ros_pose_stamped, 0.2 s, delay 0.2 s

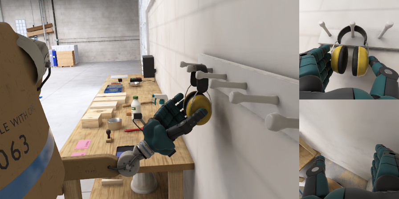R 388 -262 970, 73 47 -50, 48 -87 -13, 156, tips 0 -96 181, 43 93 184, 14 93 184, -14 93 184, -43 93 184. L 462 384 1270, 80 16 57, 11 -99 13, 120, tips 0 75 181, 43 -70 184, 14 -70 184, -14 -70 184, -43 -70 184. Camera 291 -394 1519, 4 97 -25, 100 -6 -4
right_pose: {position: {x: 0.3881, y: -0.2617, z: 0.9696}, orientation: {x: -0.846, y: -0.184, z: -0.468, w: 0.176}}
right_gripper: {position: 0.1564}
right_thumb: {thumb_x: 0.0000, thumb_y: -0.0958, thumb_z: 0.1806}
right_index: {index_x: 0.0427, index_y: 0.0929, index_z: 0.1837}
right_middle: {middle_x: 0.0142, middle_y: 0.0929, middle_z: 0.1837}
right_ring: {ring_x: -0.0142, ring_y: 0.0929, ring_z: 0.1837}
right_little: {little_x: -0.0427, little_y: 0.0929, little_z: 0.1837}
left_pose: {position: {x: 0.4617, y: 0.3838, z: 1.2703}, orientation: {x: -0.454, y: -0.082, z: -0.887, w: 0.020}}
left_gripper: {position: 0.1196}
left_thumb: {thumb_x: 0.0000, thumb_y: 0.0751, thumb_z: 0.1807}
left_index: {index_x: 0.0427, index_y: -0.0704, index_z: 0.1839}
left_middle: {middle_x: 0.0142, middle_y: -0.0703, middle_z: 0.1839}
left_ring: {ring_x: -0.0142, ring_y: -0.0705, ring_z: 0.1838}
left_little: {little_x: -0.0427, little_y: -0.0703, little_z: 0.1839}

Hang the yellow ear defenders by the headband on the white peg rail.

right_pose: {position: {x: 0.3883, y: -0.2617, z: 0.9696}, orientation: {x: -0.846, y: -0.184, z: -0.469, w: 0.176}}
left_pose: {position: {x: 0.4624, y: 0.3851, z: 1.2708}, orientation: {x: -0.454, y: -0.081, z: -0.887, w: 0.021}}
left_gripper: {position: 0.1047}
left_thumb: {thumb_x: 0.0000, thumb_y: 0.0476, thumb_z: 0.1824}
left_index: {index_x: 0.0427, index_y: -0.0591, index_z: 0.1847}
left_middle: {middle_x: 0.0142, middle_y: -0.0591, middle_z: 0.1847}
left_ring: {ring_x: -0.0142, ring_y: -0.0574, ring_z: 0.1848}
left_little: {little_x: -0.0427, little_y: -0.0591, little_z: 0.1847}
